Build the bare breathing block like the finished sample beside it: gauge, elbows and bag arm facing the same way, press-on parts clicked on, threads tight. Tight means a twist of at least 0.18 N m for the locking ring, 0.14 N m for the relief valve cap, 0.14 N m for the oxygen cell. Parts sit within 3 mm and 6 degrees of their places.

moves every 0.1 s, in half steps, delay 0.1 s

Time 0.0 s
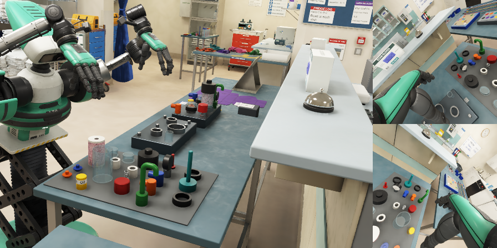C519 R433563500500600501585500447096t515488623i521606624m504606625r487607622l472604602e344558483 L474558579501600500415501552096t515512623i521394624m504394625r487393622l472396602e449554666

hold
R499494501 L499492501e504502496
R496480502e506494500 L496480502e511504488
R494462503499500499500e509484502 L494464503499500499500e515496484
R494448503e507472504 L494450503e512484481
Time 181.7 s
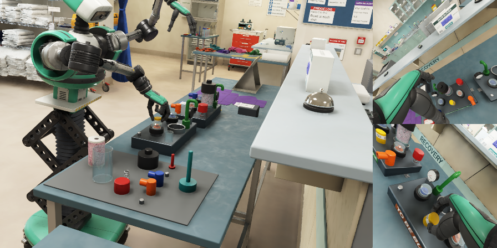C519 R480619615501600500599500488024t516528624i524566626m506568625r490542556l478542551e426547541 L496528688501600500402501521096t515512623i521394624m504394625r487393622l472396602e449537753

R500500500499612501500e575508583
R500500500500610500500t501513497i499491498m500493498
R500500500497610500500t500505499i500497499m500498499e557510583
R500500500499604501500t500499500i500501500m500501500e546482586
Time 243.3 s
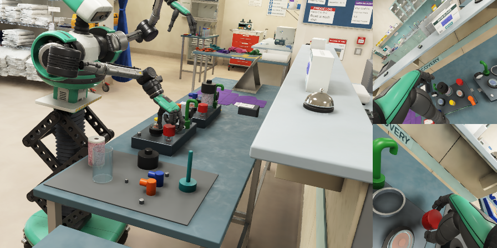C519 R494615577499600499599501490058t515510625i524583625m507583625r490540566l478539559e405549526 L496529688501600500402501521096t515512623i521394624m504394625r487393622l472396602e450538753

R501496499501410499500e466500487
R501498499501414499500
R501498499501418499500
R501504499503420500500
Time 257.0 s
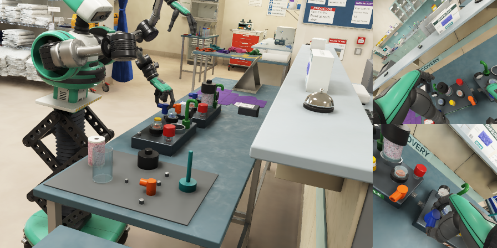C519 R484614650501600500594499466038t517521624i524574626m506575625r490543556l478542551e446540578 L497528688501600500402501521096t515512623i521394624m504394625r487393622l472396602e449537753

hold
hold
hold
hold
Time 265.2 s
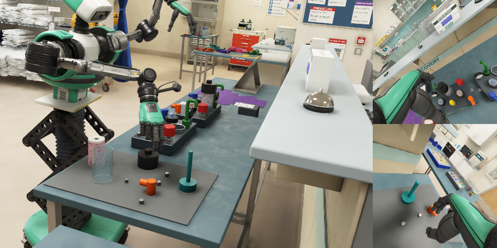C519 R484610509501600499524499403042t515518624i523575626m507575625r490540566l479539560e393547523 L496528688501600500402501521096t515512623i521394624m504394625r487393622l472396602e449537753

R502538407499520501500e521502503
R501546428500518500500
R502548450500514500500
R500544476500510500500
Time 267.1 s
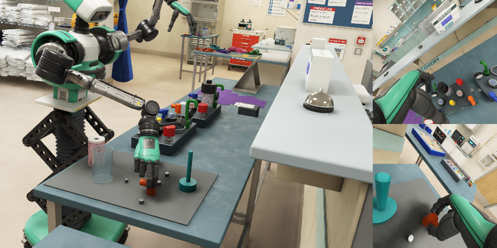C519 R484630492500600500509500400028t515526624i523568626m506569625r490540566l479539560e402552525 L497528688501600500402501521096t515512623i521394624m504394625r487393622l472396602e449537753

Rt500504500i500494500m500495500
Rt500501500i500499500m500499500
Rt501513496i499494498m500495497r500500499l500501499
R499496501t502525492i499490496m499490495r500500497l500500498
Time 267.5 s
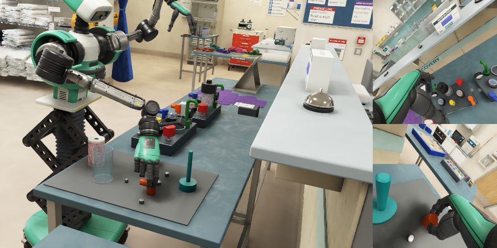C519 R484630492500600500509500400025t515526625i524566626m507566626r490540566l479539559e402552525 L497528688501600500402501521096t515512623i521394624m504394625r487393622l472396602e449537753

R499478501t503532488i498485495m499485494l501500497
R499454504t503530488i498485495r500500497l501500497
R495436523i498484495r500500497
R489430544m500485494r500500497l500500497
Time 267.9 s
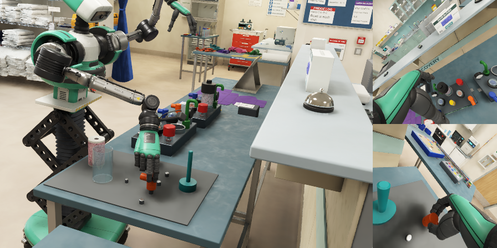C519 R484622494500600500509500400021t515529624i524566625m506566625r490540562l479539556e399550524 L497528688501600500402501521096t515512623i521394624m504394625r487393622l472396602e449537753

R483438571r500500497l500500498
R478454591
R477470604r500501497l500501498
R474480607e499490499
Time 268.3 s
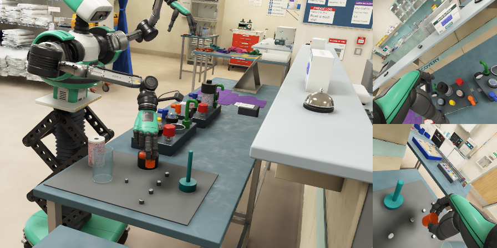C519 R480612511500600499509499400021t515529624i525565625m507566625r490540559l479539554e394549523 L496528688501600500402501521096t515512623i521394624m504394625r487393622l472396602e449537753

R475486610e506488503
R473492611t503529489r499501498l500501499e513490504
R472498613e521490506 Le500502500
R473500611e530486512
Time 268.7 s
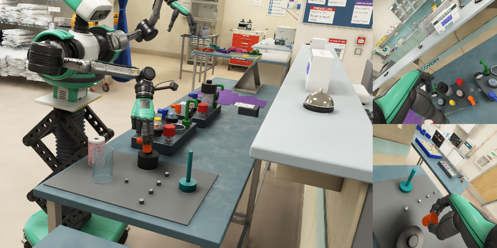C519 R475609534501600499509499400021t515529624i525565625m507566625r490541557l478541552e396546524 L496528688501600500402501521096t515512623i521394624m504394625r487393622l472396602e449537753

R475500613r500502499l500501499
R475500613
R473502611
R473504611
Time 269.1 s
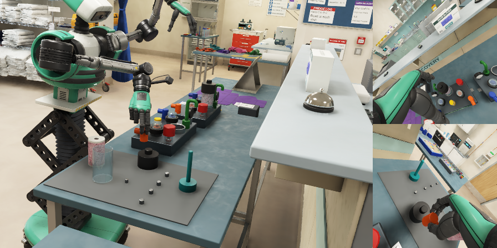C519 R470609557501600499509499400021t515529624i525565625m507566625r490543556l478542551e405544528 L497528688501600500402501521096t515512623i521394624m504394625r487393622l472396602e449537753

R473504609e562486536
R474504604e565484541
R479506590e560476544 Le499500501
R483508574e551474545
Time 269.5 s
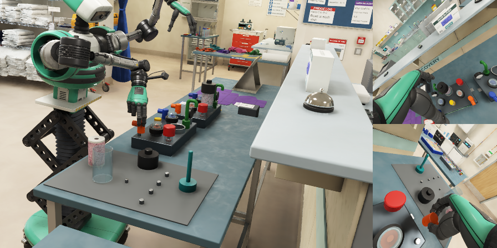C519 R465610578501600499509499400021t515529624i525565625m507566625r490543556l478542551e418541536 L497528688501600500402501521096t515512623i521394624m504394625r487393622l472396602e449537753

R488510549
R493512529
R498510511
hold
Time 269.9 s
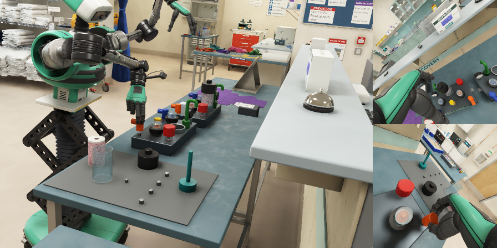C519 R464613585500600500509500400021t515529624i525565625m507566625r490543556l478542551e424539540 L497528688501600500402501521096t515512623i521394624m504394625r487393622l472396602e449537753

Rt504529489
hold
hold
hold
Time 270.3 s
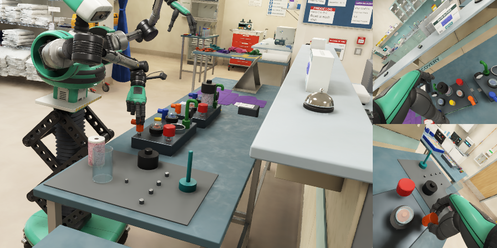C519 R464613585500600500509500400021t516529624i525565625m507566625r490543556l478542551e424539540 L497528688501600500402501521096t515512623i521394624m504394625r487393622l472396602e449537753

hold
R499502501497498500500
R497506503497496500500
R497510503
R499512501500498500500i496483494
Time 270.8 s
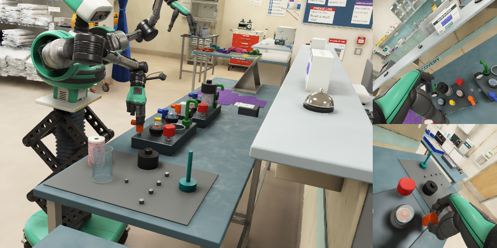C519 R463614586500600499510499401021t516529624i525565625m507566625r490543556l478542551e424540541 L497528688501600500402501521096t515512623i521394624m504394625r487393622l472396602e449537753

R500514500
R499516499
R499518499
R500516500
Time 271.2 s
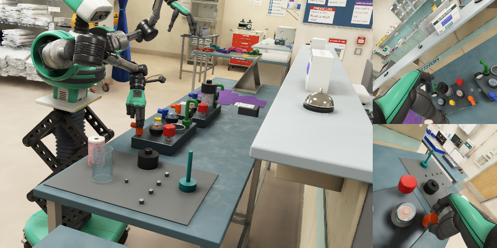C519 R463617585500600499511499401022t516529624i523565625m507565625r490543556l478542551e425542541 L497528688501600500402501521096t515512623i521394624m504394625r487393622l472396602e449537753

hold
hold
hold
R500500500500496500500t503531487
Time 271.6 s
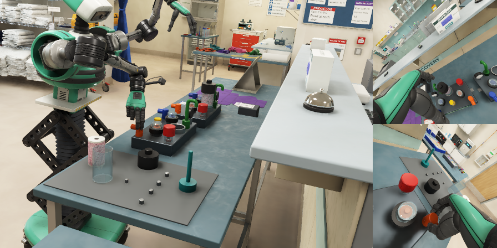C519 R464618586500600499511499401022t516529624i523565625m507565625r490543556l478542551e425542541 L496528688501600500402501521096t515512623i521394624m504394625r487393622l472396602e449537753

R500500500500492500500
R500504500t503532487i498482494m499484493
R500510500
R500516500
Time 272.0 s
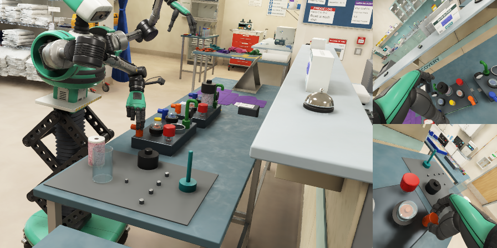C519 R464618586500600499514499401021t516529624i524565625m507565625r490543556l478542551e425542541 L496528688501600500402501521096t515512623i521394624m504394625r487393622l472396602e449537753

R500522500
R499526499
R500528500
R500530500
